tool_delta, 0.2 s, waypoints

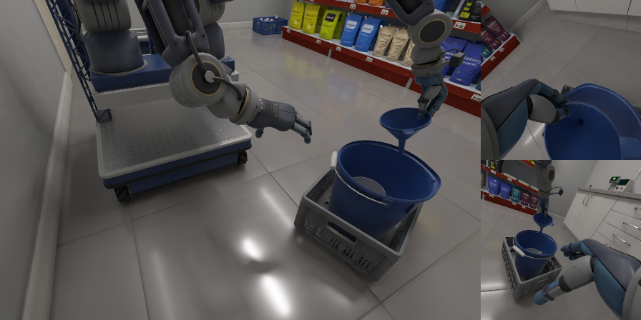R 96 269 414, 30 86 41, 95 -24 -18, 81, tips 13 -11 103, 18 89 104, 3 89 106, -11 90 102. L 502 298 550, -20 92 -35, -93 -29 -24, 0, tips 10 -34 104, 20 -41 105, 2 -45 105, -9 -36 47. Camera 735, 2 65 76, 100 -3 0

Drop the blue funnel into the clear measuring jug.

R500500500500500500500t500500501i500499501m500500500r500500500 L498500504498500496500t505474486i495515492m502514492r500500500
